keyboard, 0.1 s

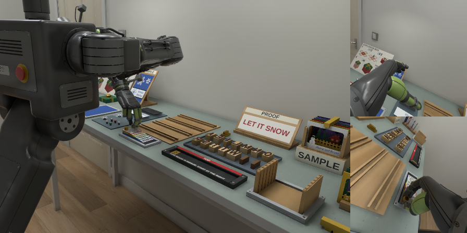R -160 363 1062, 0 100 0, 63 0 -77, 17, tips 15 32 124, 23 64 125, 6 63 125, -10 43 56, -22 42 51. L -263 55 1263, 86 51 8, -6 26 -96, 96, tips 15 12 123, 21 -106 124, 4 -106 125, -13 -107 122, -28 -104 102. Base. Camera 1229, 1 30 96, 100 -4 0

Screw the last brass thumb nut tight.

R> d1 q11 z2 ring 0 -1 2
